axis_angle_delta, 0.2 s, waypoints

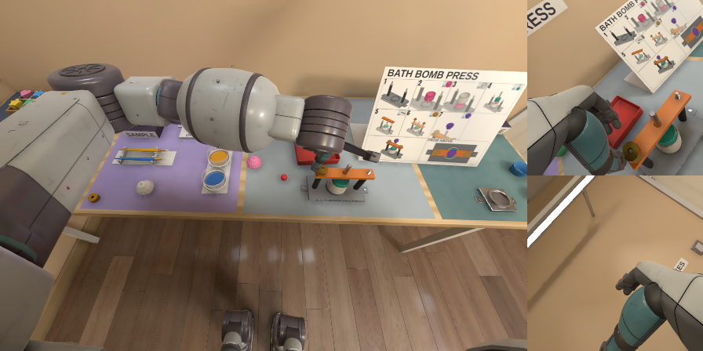R 527 -433 655, 63 78 5, 76 -62 20, 119, tips 21 -14 152, 30 130 154, 6 130 155. L 547 -128 128, 0 0 -100, -95 30 0, 41, tips 19 -24 153, 34 -86 155, 9 -86 154. Base. Head 4 59. Camera 190 7 591, 52 4 -85, 8 -100 0

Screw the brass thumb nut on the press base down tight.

right position: 0.1 -0.2 -0.2; rotation: 0.27 0.93 -0.24 0.2
left position: 1.2 -2.9 0.0; rotation: -0.13 -0.99 0.08 0.9; gripper: 3.4; thumb: 0.3 -0.8 0.0; index: 0.0 0.0 0.0; middle: 0.0 0.0 0.0
base: 0.0 0.0 0.0
